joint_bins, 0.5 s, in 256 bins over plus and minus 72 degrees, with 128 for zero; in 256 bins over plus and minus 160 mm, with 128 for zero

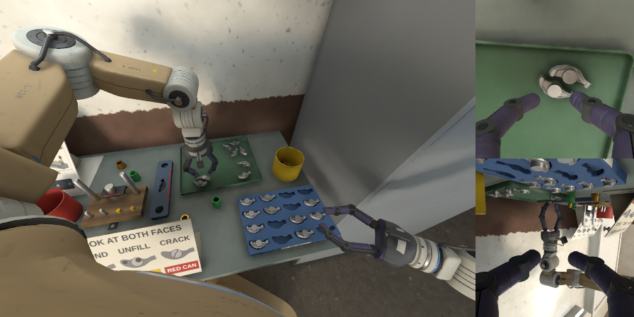R joints 78 58 -118 113 11 27 -31, 340 -92 948, 8 98 -17, -100 9 0, 28, tips 0 -23 146, 0 22 147. L joints 106 40 -118 105 -70 7 106, 386 303 868, 0 0 -100, -69 73 0, 30, tips 0 24 146, 0 -23 147. Torso joints 477. Base. Head 25 47. Camera 95 33 1346, 62 29 -73, 42 -91 0

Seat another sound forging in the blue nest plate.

128 128 128 128 128 128 128 55 128 128 128 128 128 128 124 124 128 123 130 126 127 61 128 128 128 128 128 128 128 128 128 128 128 128
